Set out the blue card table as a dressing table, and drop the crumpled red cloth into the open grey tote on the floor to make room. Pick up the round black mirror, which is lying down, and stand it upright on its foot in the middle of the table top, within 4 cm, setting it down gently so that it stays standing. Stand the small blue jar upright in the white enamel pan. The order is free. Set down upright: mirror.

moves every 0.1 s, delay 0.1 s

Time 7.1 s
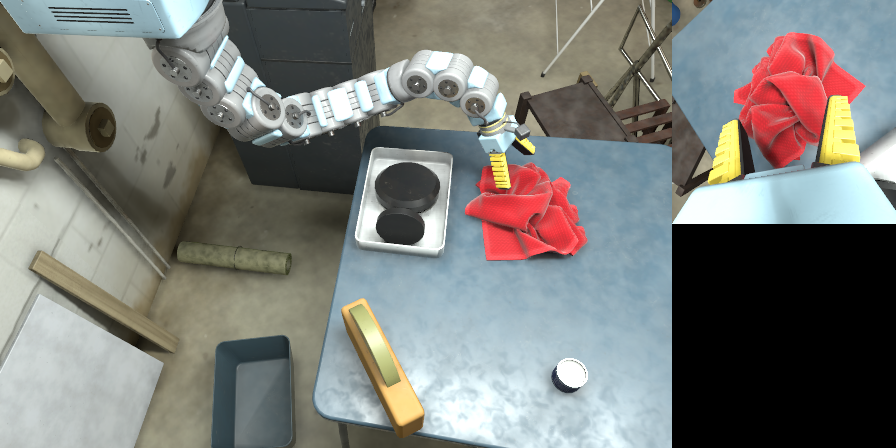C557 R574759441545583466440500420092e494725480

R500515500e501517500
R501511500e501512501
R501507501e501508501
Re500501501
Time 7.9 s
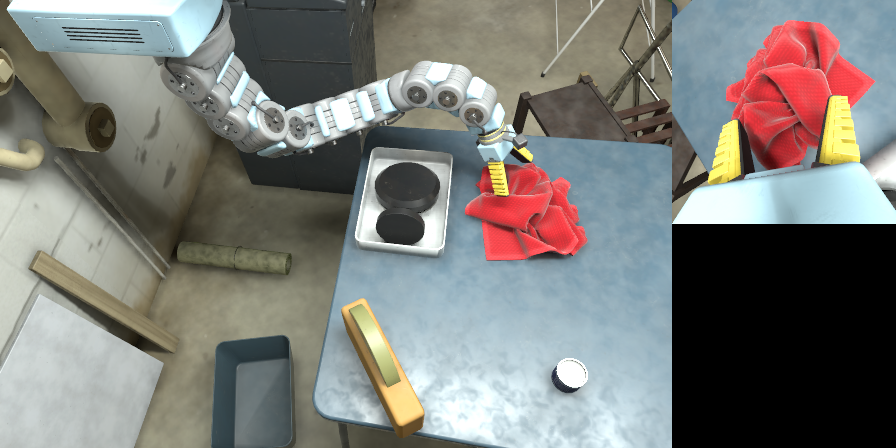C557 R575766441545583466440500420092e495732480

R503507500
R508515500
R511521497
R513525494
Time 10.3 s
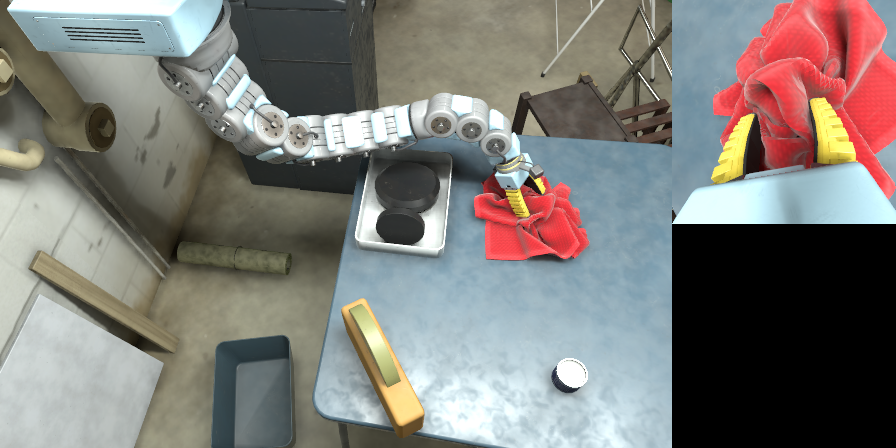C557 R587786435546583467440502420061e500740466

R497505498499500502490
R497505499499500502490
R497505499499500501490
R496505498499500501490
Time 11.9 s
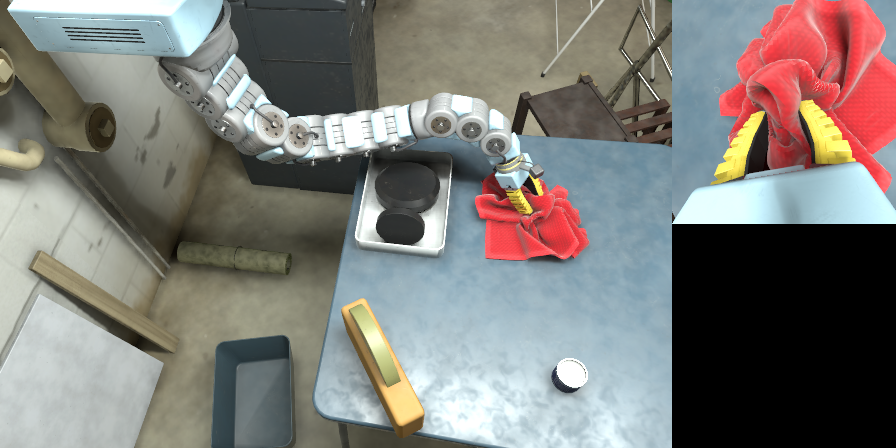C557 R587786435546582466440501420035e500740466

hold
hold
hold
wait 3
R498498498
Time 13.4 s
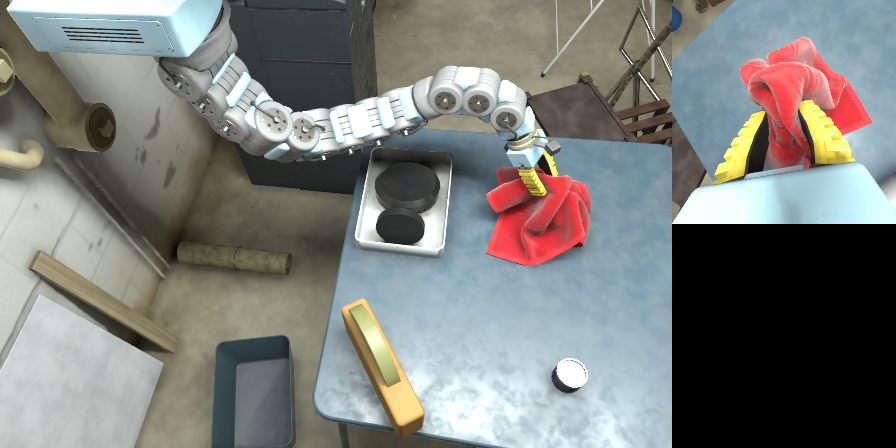C557 R589757431546583467440501420034e507726465

R506449492
R506449492e510461487
R505451492
R505450492
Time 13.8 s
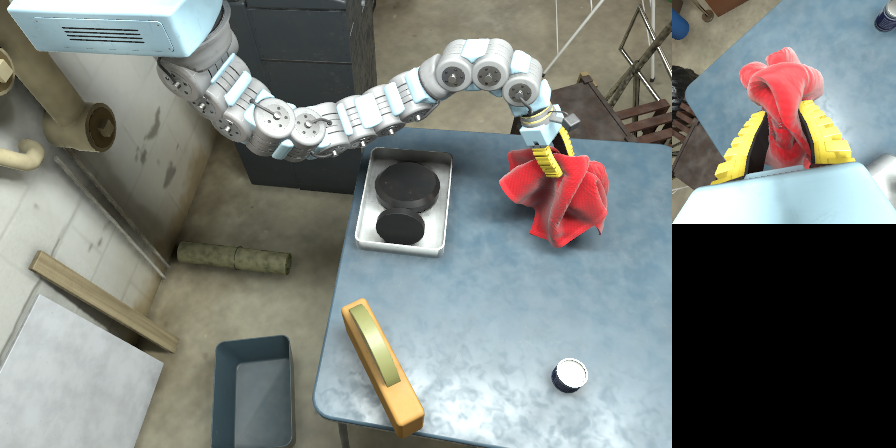C557 R591735427545583466440500420034e512710460

R505452493
R504457494
R503465494
R503475496
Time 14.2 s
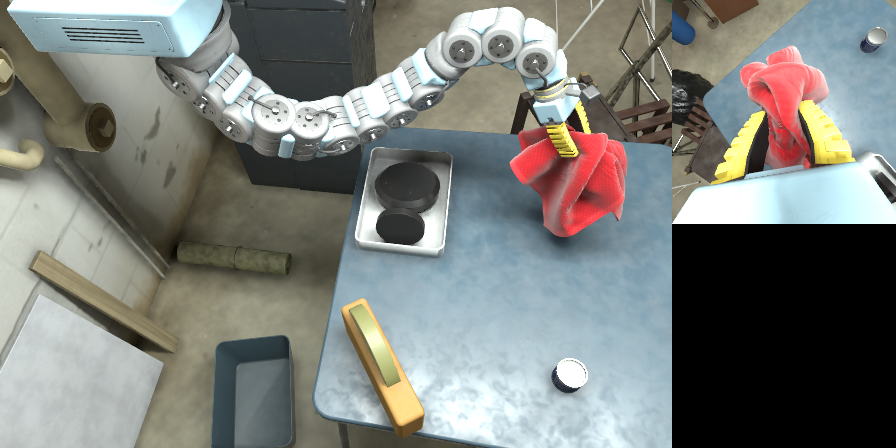C557 R593715424545583466440500420034e517694454

R502485498500500500500
hold
R500498500
R500500500
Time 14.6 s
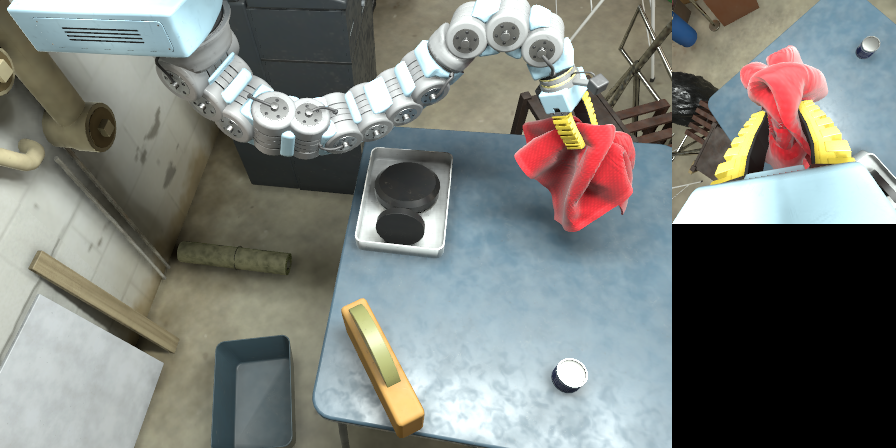C557 R594709423545583466440500420034e518688451

hold
hold
hold
hold
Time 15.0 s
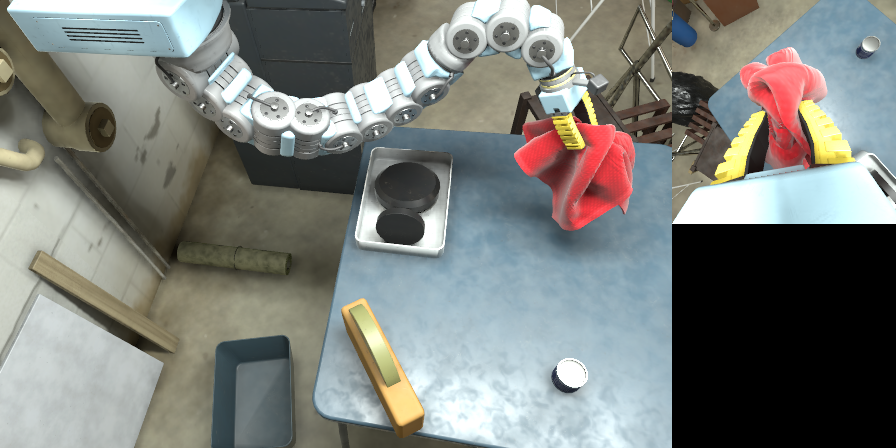C557 R594709423545583466440500420034e518688451

hold
hold
hold
hold
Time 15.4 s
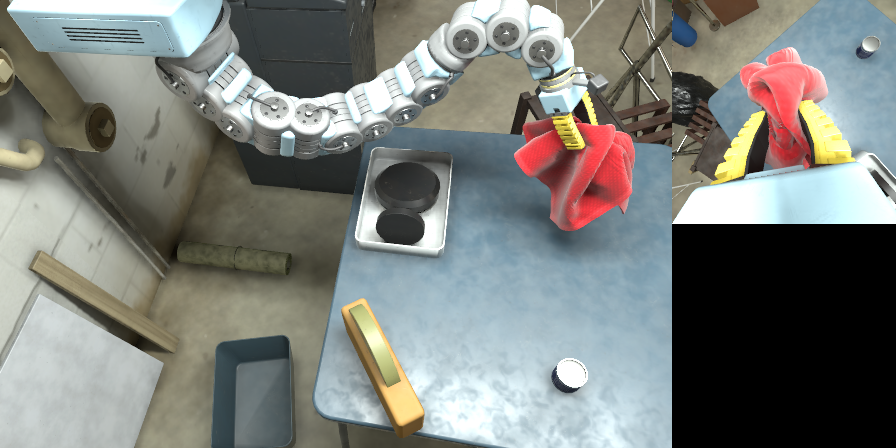C557 R594709423545583466440500420034e518688451

hold
hold
hold
hold
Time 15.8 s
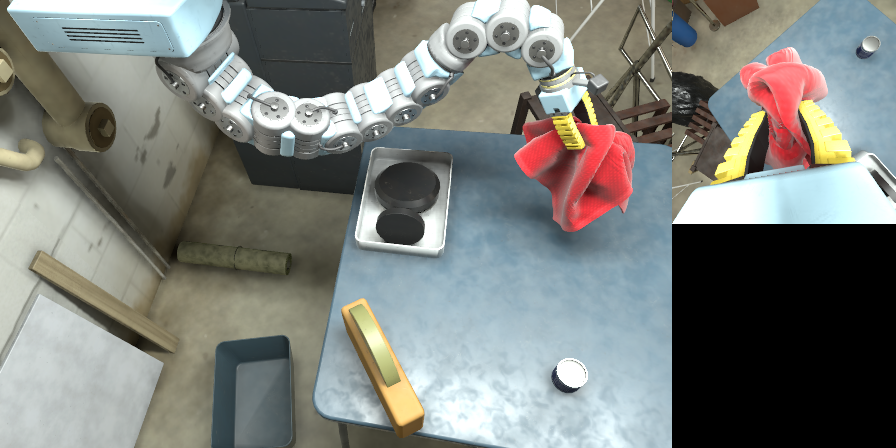C557 R594709423545583466440500420034e518688451

hold
hold
hold
hold
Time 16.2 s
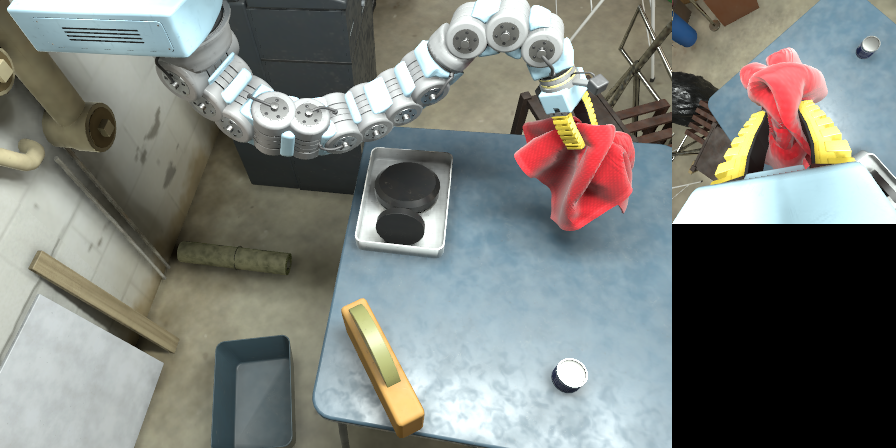C557 R594709423545583466440500420034e518688451

hold
hold
hold
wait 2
R494498497499500499500
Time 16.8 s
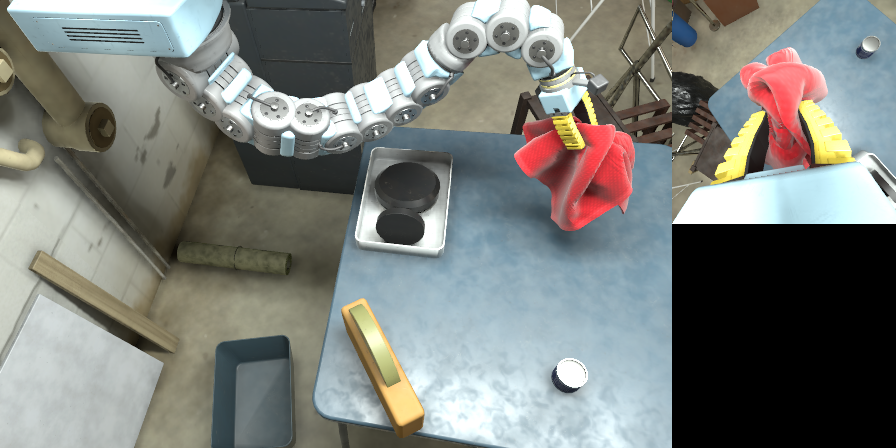C557 R594709423545583466440500420034e518688451

R486496493498500497500
R474493486497500495500
R464492480496501493500
R458491477496502492500
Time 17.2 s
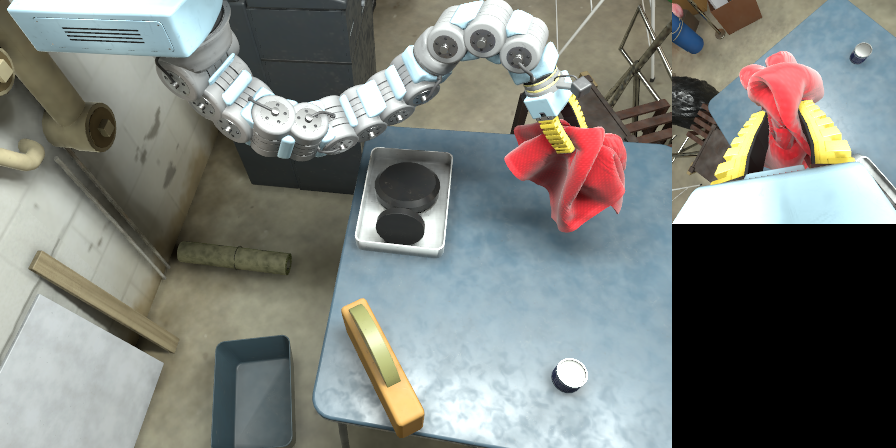C557 R586706419551578464441502419034e514692455

R455492475495502493500
R454491475495502494500
R454492476495503495500e482501520
R454493478495504497500e485496517
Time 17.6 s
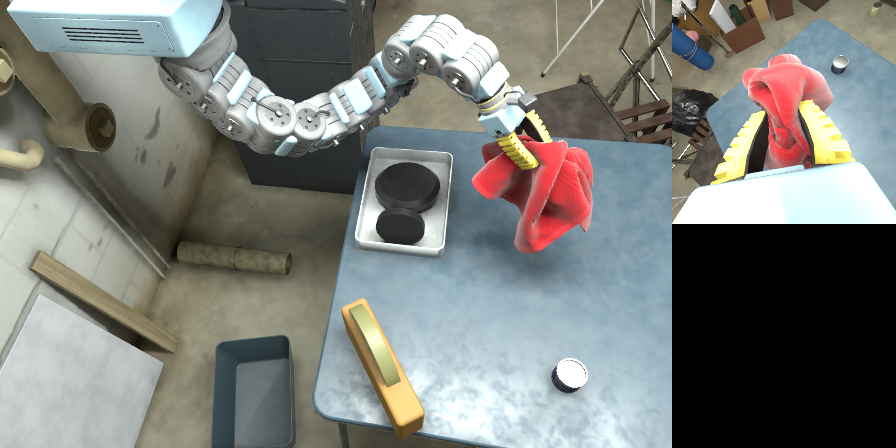C557 R566703408559570460440505420034e504697466

R454496481497504500500e487492514
R454498483498505502500e491489510
R454499485498505505500e495488507
R453501487499506508500e496486506
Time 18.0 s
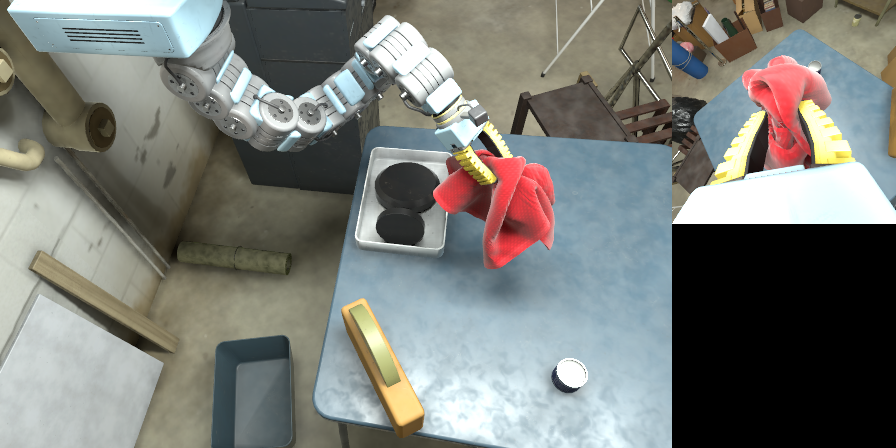C557 R545701399557568454436502423033e497693471

R452503489501507511500e498483503
R453505491502507514500e498483502
R452505492502507516500e502487498
R451506493502508517500e505490494
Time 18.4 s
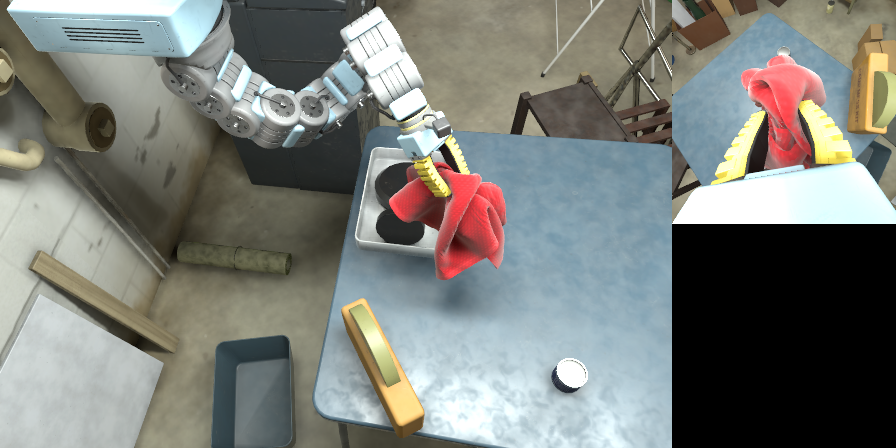C557 R524703395542577451431492428033e495686473

R451507494502508518500e505493493
R451507494503508519500e507498489
R451507494503508519500e506501488
R451507494502508518500e505503488
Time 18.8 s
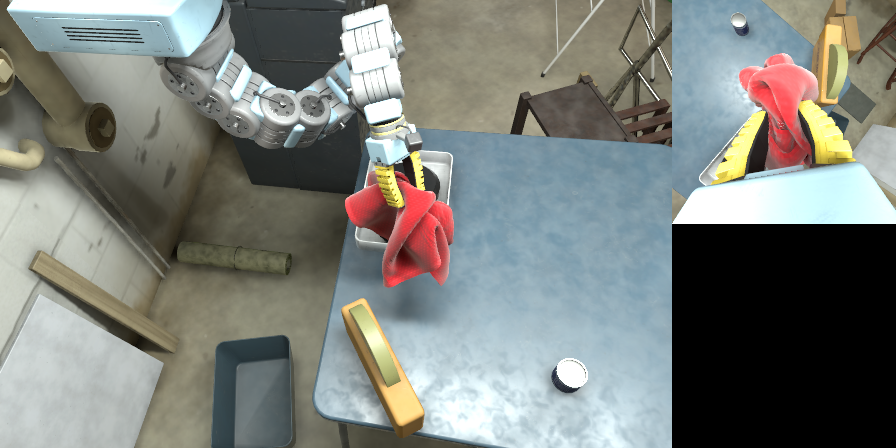C557 R503707392516586451427477435032e496683471

R451507494502508518490e504504486
R452507494503507518500e505509483
R453509493503507517500e505514481
R454513494502507516500e503518483
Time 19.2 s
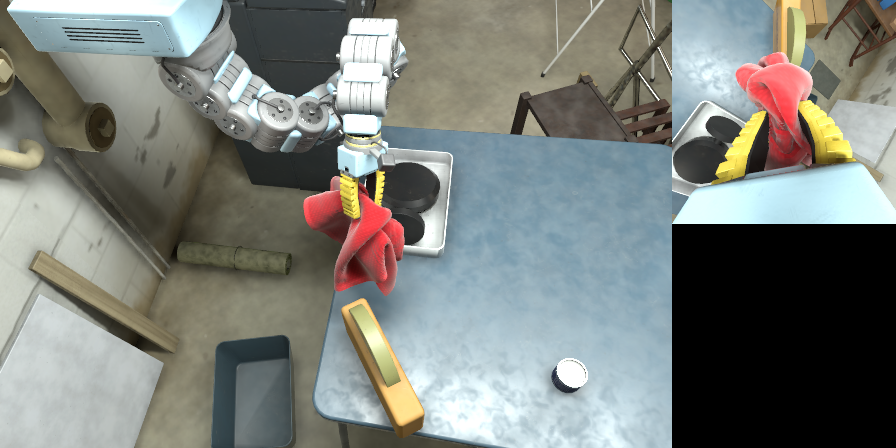C557 R482710389489588455429461441031e498685465

R455515494502506515500e501522484
R458517494503506514500e498522484
R460519492503506513500
R460521492502505512500
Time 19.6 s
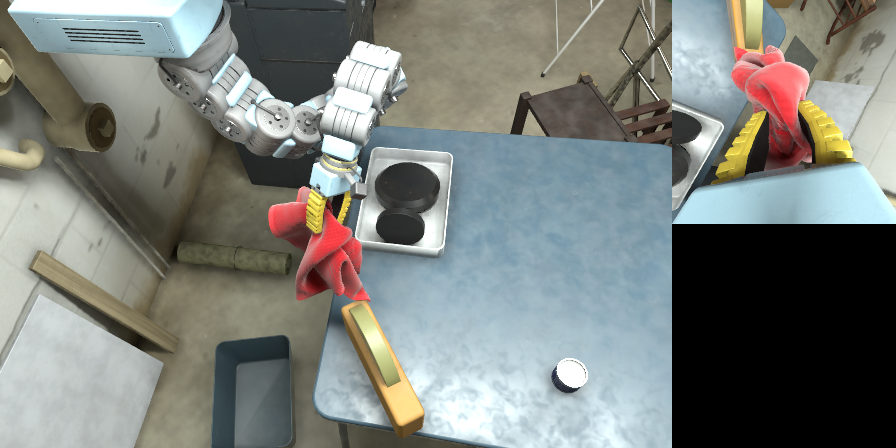C557 R463718386467586461433450445031e497692458

R462524493502504511500
R464528494502504509500
R465530493502504508500
R467532492502503507500
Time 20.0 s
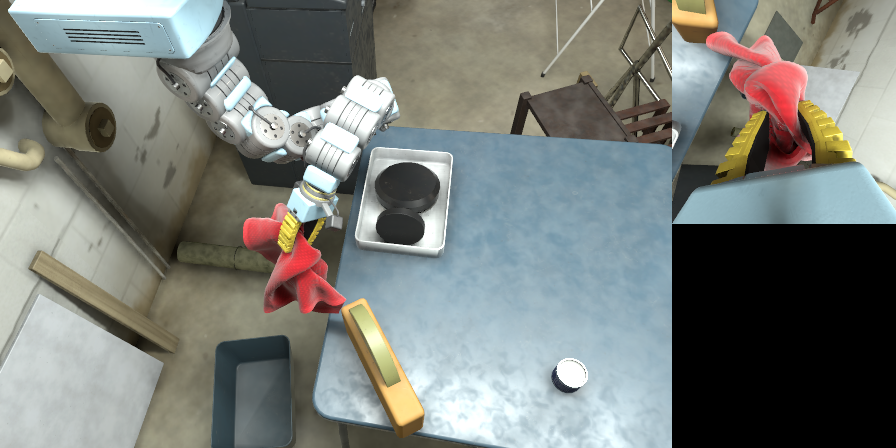C557 R446730382453582467437443447030e494704451

R469535492502503506490
R471538492502502505500
R472540491503502504500e479534489
R473542491503502503490e478539487
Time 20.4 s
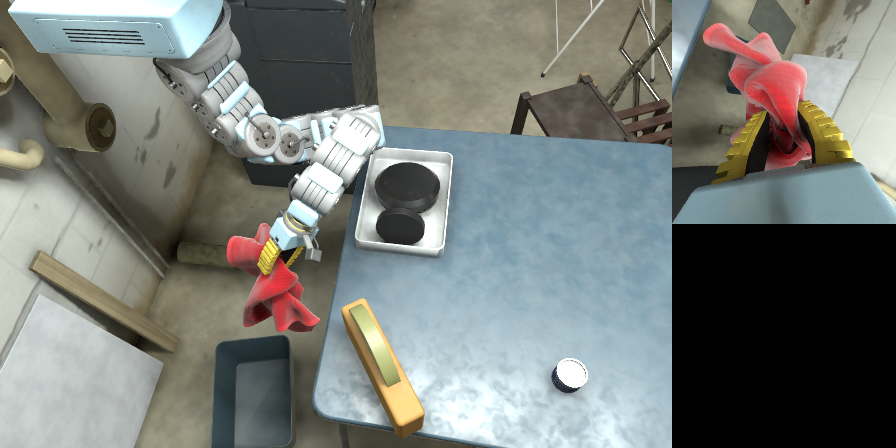C557 R432747379445579473439440447029e487717446

R473543491502501502490e476540488
R473543492502501502490e477534491
R474543491502502502500
R475544491502501501500e477529491
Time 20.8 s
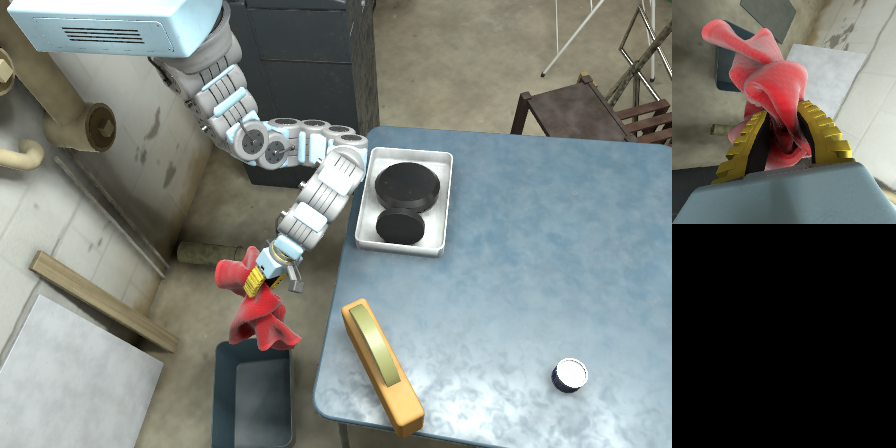C557 R420766375442578479440440447029e477733440

R474544491502501502500e475533491
R473543491502501502500e476531490
R474543490503501501500e479526489
R475543490503501501500e481523488
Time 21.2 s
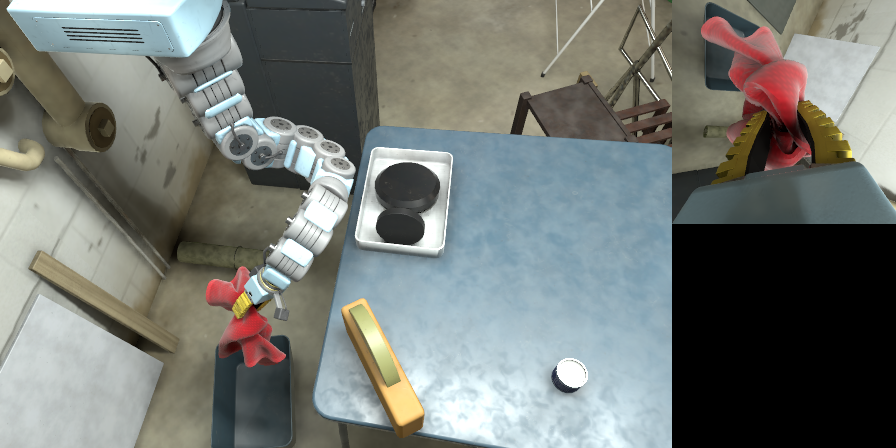C557 R408786371439577484440441446029e467747435

R474544491502501502500e481523489
R474543491502501502500e481523488
R474544491502501501500e480524487
R475544490502500501500e478525486
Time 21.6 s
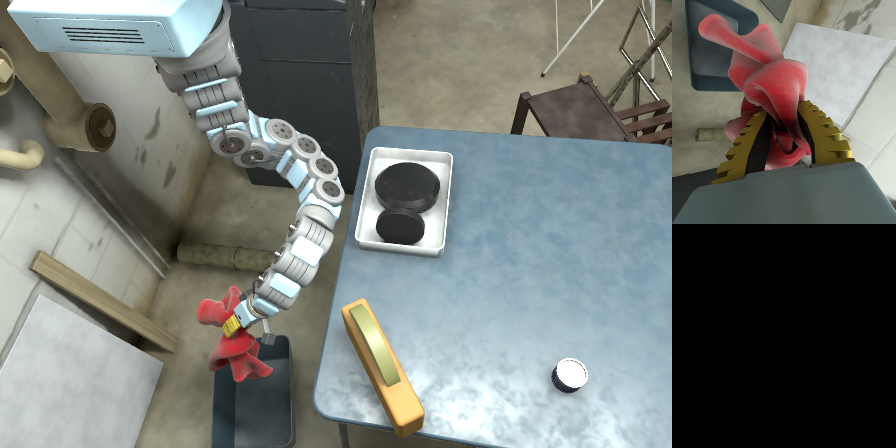C557 R396805367436576490440442445029e458758428

R474543489502500502500e477525485
R474543490502501501500
R474542491502501501500
R476538491502501501500
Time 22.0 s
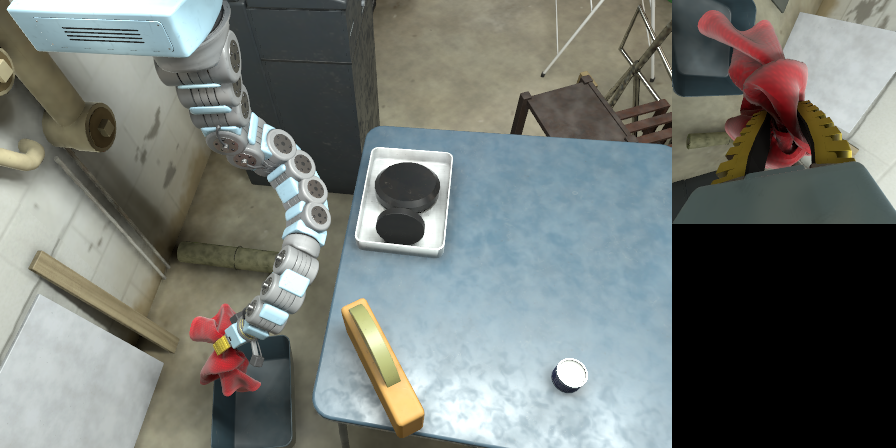C557 R385825363433574495440443444029e448769421

R481533492502500501500
R487523494501500500500
R492513498
R497506499500500500500
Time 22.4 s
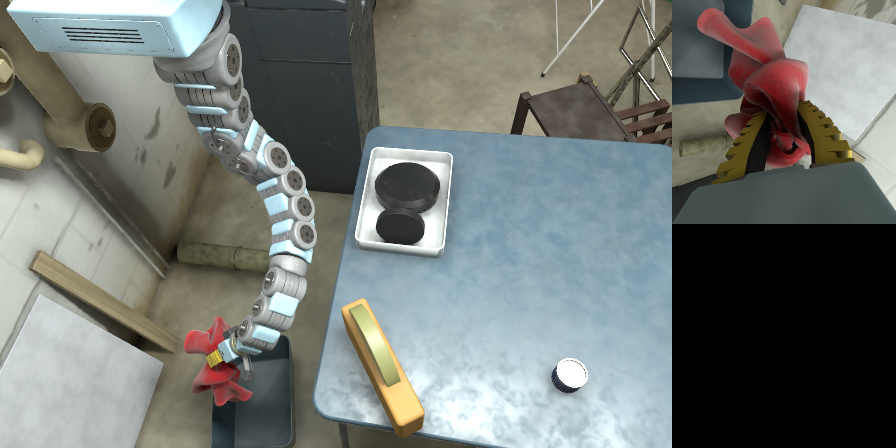C557 R377837360433574498440443444028e438777415

hold
R500500500
hold
R500500500501499501500
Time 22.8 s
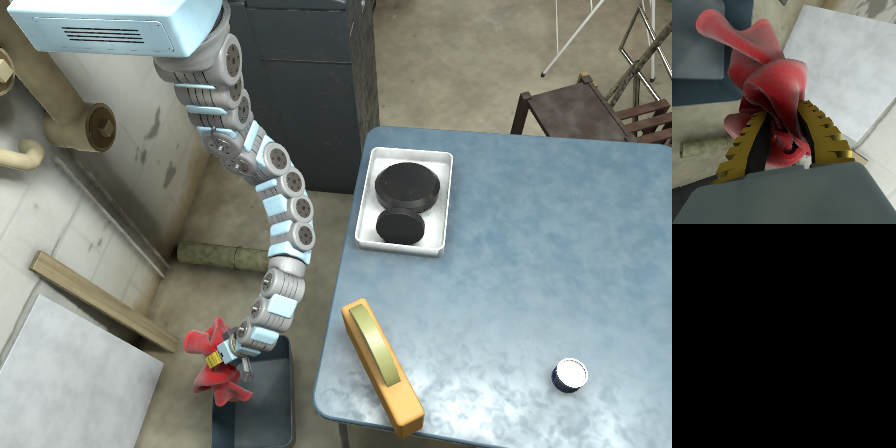C557 R376838360433574498440443444028e437777414

R500500500
hold
hold
hold
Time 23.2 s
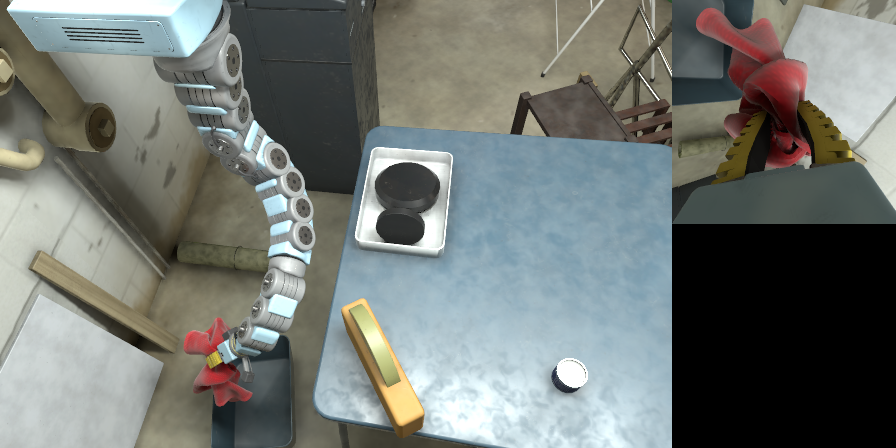C557 R376839360432574498440444443028e437778415

hold
hold
hold
hold
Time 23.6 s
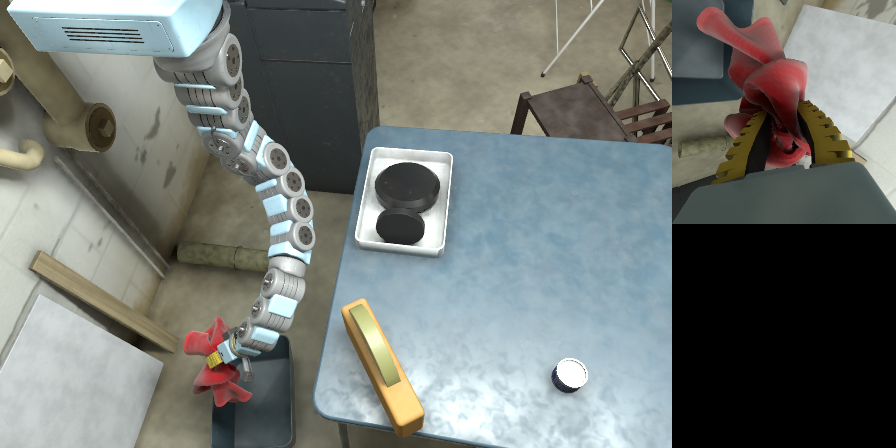C557 R376839360432574498440443443028e437778415

hold
hold
hold
hold
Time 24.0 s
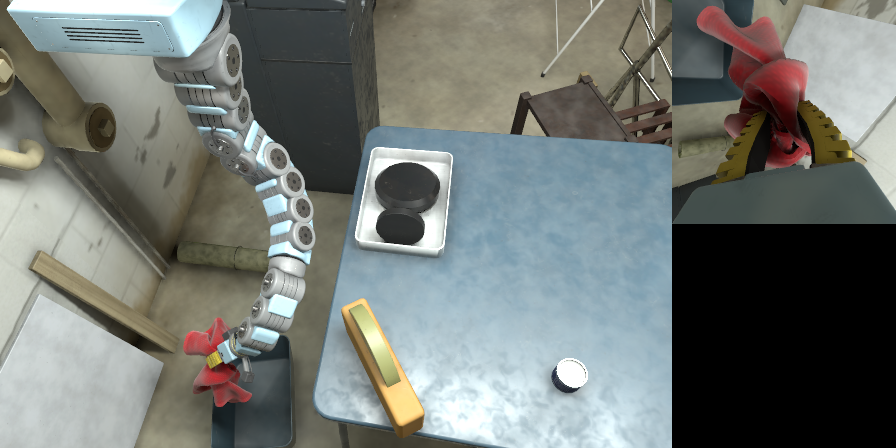C557 R376839360432574498440443443028e437778415

hold
hold
R500500500500500500540
R500500500500500500540
R500500500500500501540
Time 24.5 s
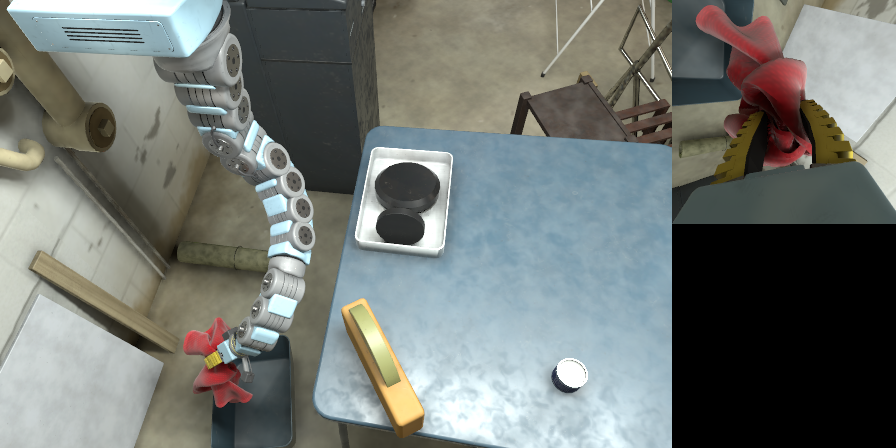C557 R376839360433574498440444443045e437778415

R500500500500500501540
R500499500500500500523
hold
hold
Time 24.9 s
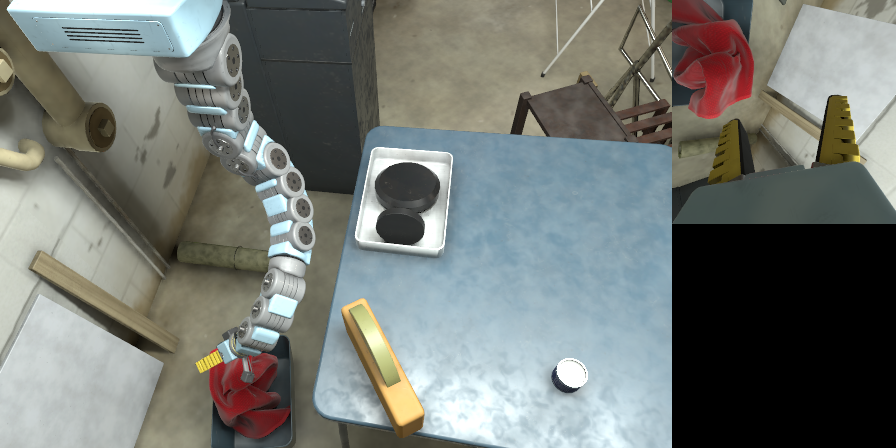C557 R376838360432573498440443443092e437778415

R504497502e506496501
R508492504499501500500
R518484508497502499500
R526474512496502500500
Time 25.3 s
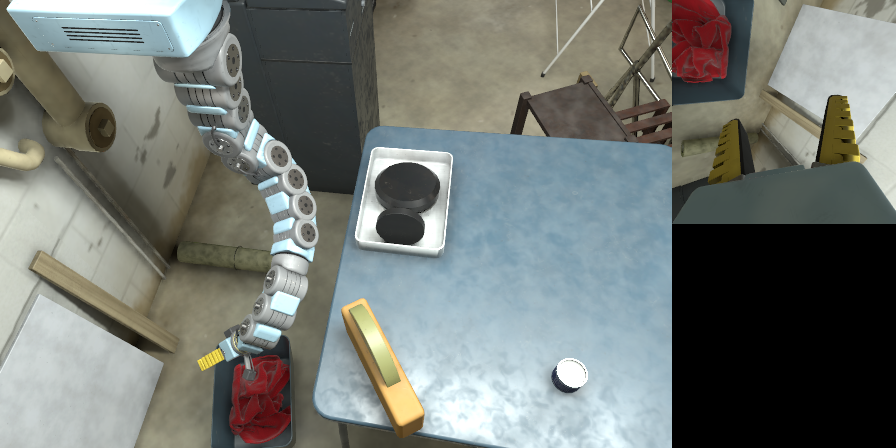C557 R379836361433574497440443445092e439776415

R531468515495503500500
R534466514494504500500e530479521
R534464514494504500500
R535464516495504500500
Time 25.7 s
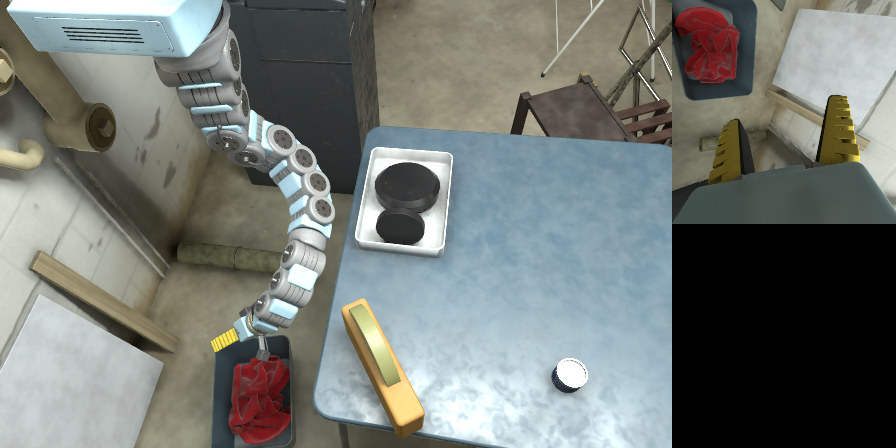C557 R393822368434574494436439452092e450769425

R534465517495504499500
R534466516495504499500e523476522
R536467515495504499500e523475521
R537466515495504498500
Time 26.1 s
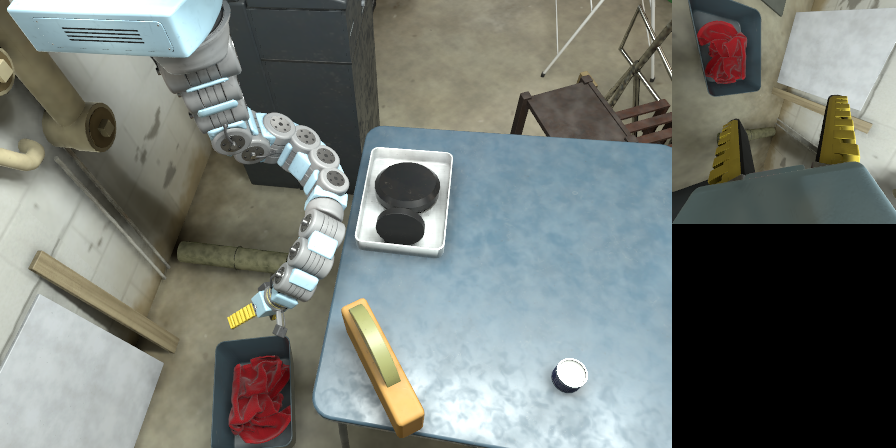C557 R408806376435576491433438461092e461758436

R537466515495504497500
R537466514494503496500
R537467515494503495500
R538467515494503494500e517475520
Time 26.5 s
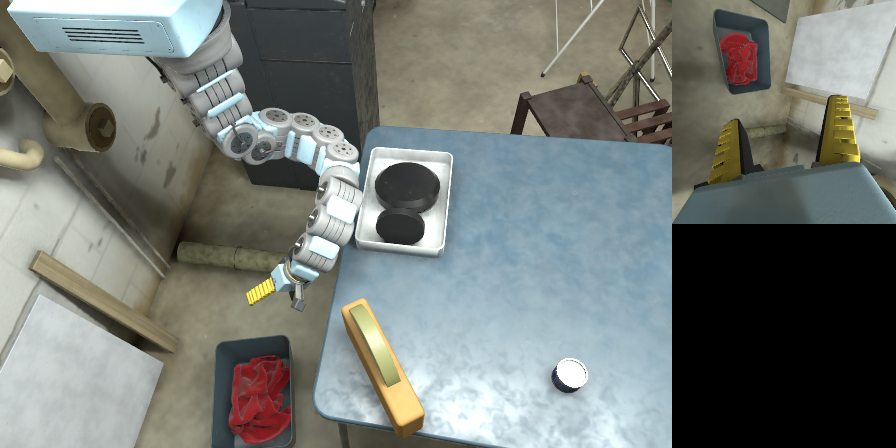C557 R424791383440579487427439469092e469747446

R539467514494504493500e517475519
R540469515494504493500e517476519
R540469514493503492500
R540469514493503491500
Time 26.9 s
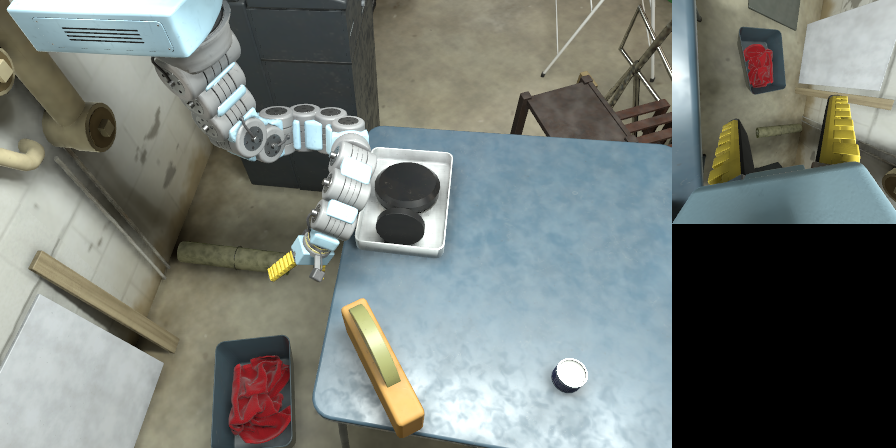C557 R441777390448584482419445478092e476736456

R540469514494503490500
R541470514494503490500
R542469514493503490500e515477520
R541470515493503490500
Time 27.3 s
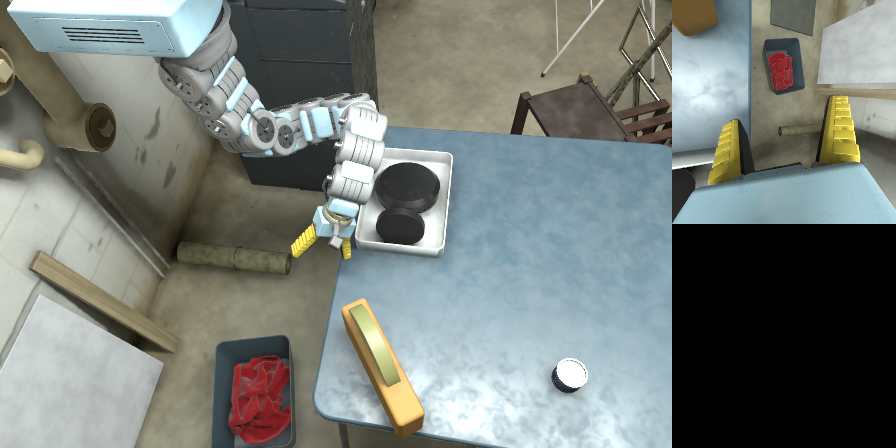C557 R458764397461589475411457487092e482727465

R541470514493503490500
R541471514493503490500e508471524
R540476517495503489500
R539484521496504489500
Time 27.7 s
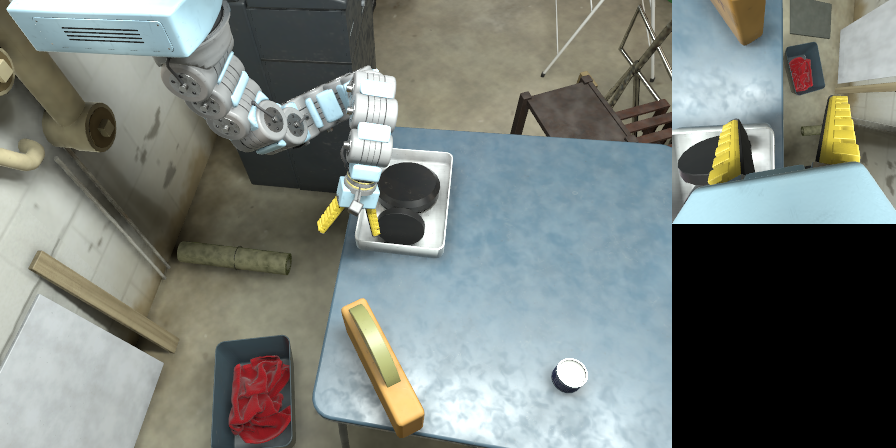C557 R476751404474591467405470495092e486717475

R537492524497506489500
R536499527500507489500e497491521
R536507531502508489500e492490523
R535513534503509489500
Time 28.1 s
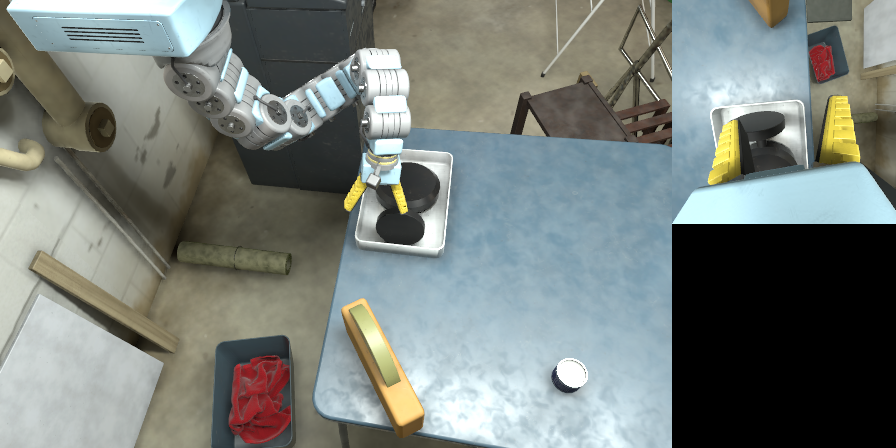C557 R491749415485593467401486504092e486713484

R532515533503509489500
R528513528503508490500e490501515
R521510521503505492500e492498511
R514506513502503495500
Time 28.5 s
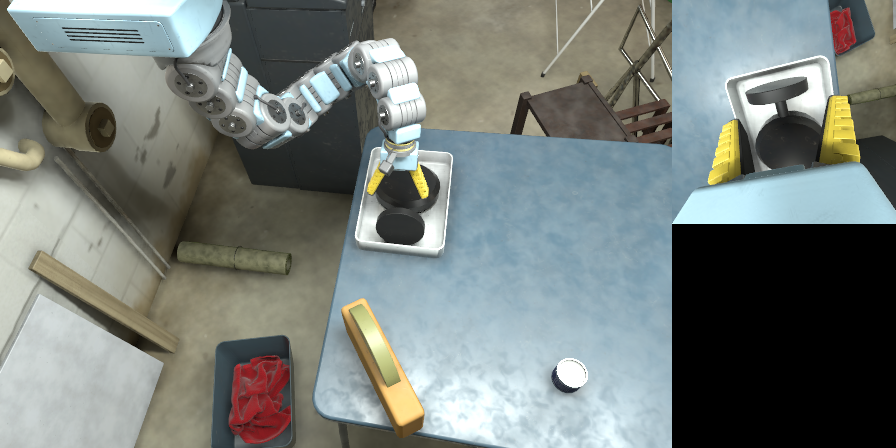C557 R504755429494596472401499516092e482713492

R507503507501502497500
hold
hold
hold
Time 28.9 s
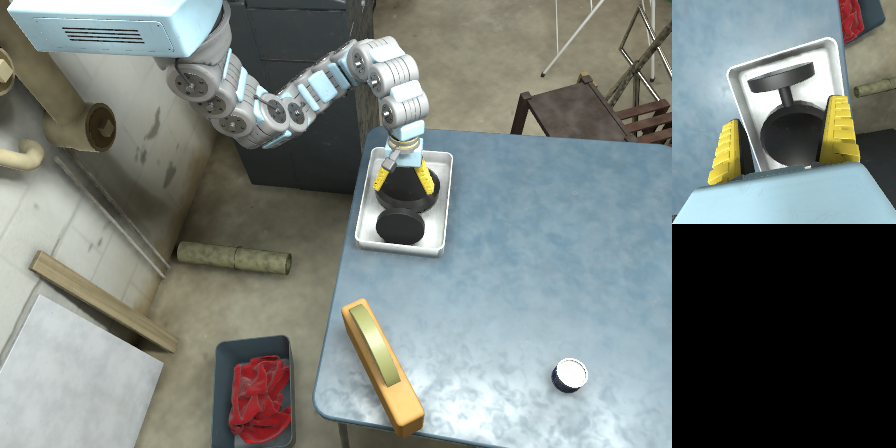C557 R506756431497596474402502518092e481714494

R499508497500500500470
R497518495500500500460
R496527492500500499460
R497532491500500499460
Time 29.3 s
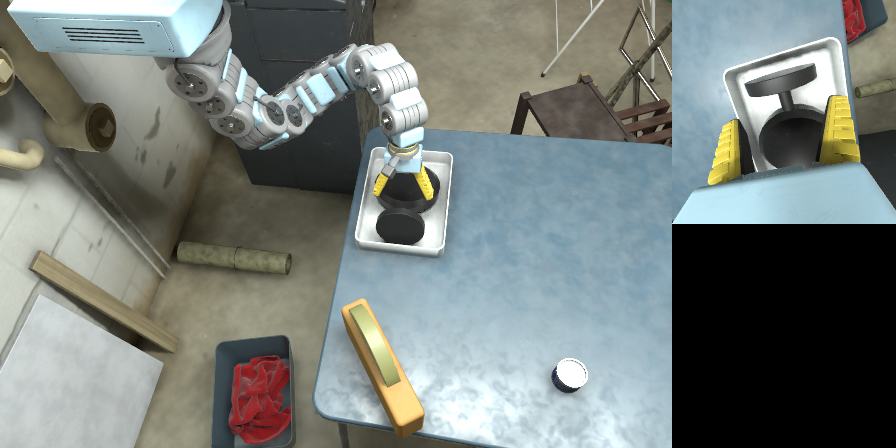C557 R506762430497596474402502519092e480716493

R499531491e493529489
R500529492e494528490
R499523494500499500462e494522492
R500516496e496514494
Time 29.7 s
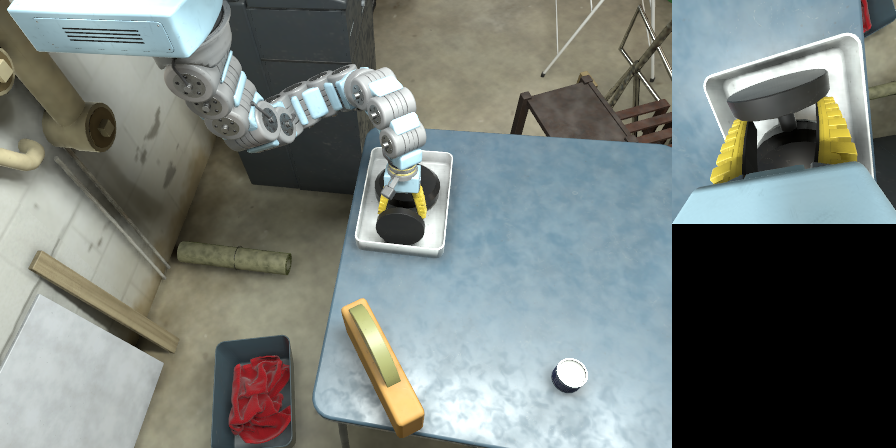C557 R505776426497596474402502518066e477727489

R500510497500500499500e497507497
R500507499
hold
hold
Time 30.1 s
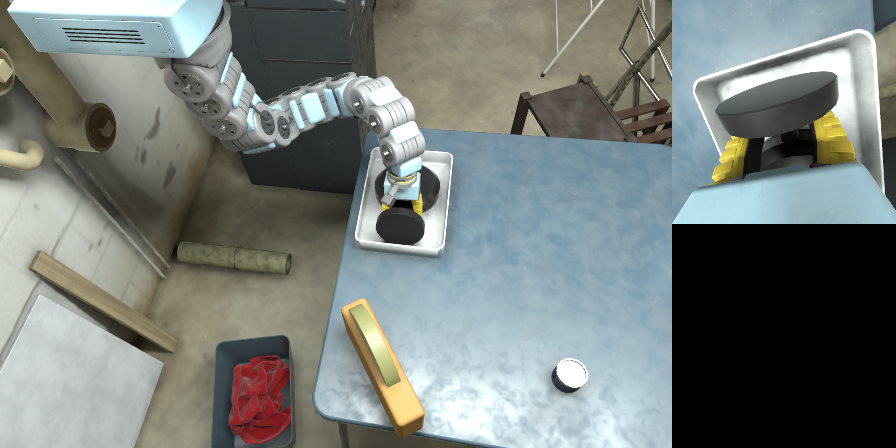C557 R505780425498597474402502518052e475731487

R500500500500500500460
R499500500500500500460
R500500500500500500460
R500500500500500500463
